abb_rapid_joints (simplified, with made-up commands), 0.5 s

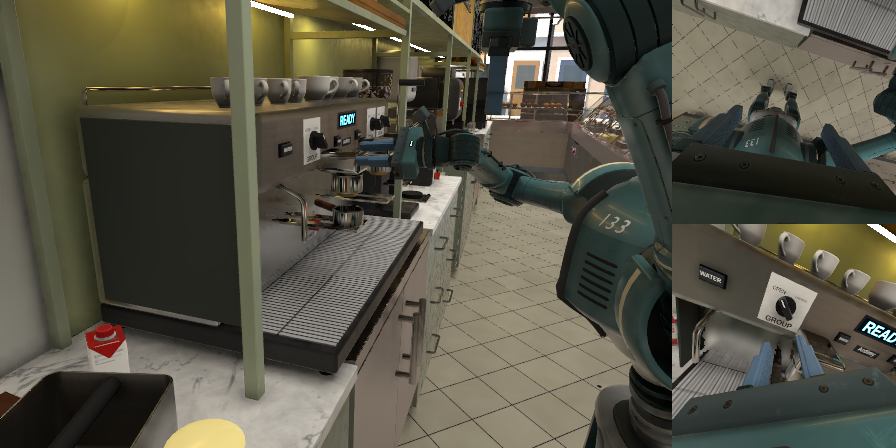R joints 79 59 -57 129 22 -78 -149, 539 -246 404, 99 -7 -8, -1 -81 58, 34. L joints 153 9 -96 71 -30 112 -109, 289 3 523, 0 0 -100, 0 -100 0, 110. Torso joints 509. Camera 297 738 550, 28 -91 -29, -95 -30 1
T_ROB_R: MoveAbsJ [79.5,59.2,-57.2,129.2,21.6,-77.6,-149.4], v10, fine, tool0;
T_ROB_R: g_MoveTo 33.9;
T_ROB_L: MoveAbsJ [153.4,8.9,-96.4,71.0,-29.7,111.6,-109.0], v10, fine, tool0;
T_ROB_L: g_MoveTo 110.0;
Set_torso [508.8];

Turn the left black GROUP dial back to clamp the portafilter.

T_ROB_R: MoveAbsJ [82.2,53.1,-60.6,115.0,16.9,-66.7,-159.4], v150, fine, tool0;
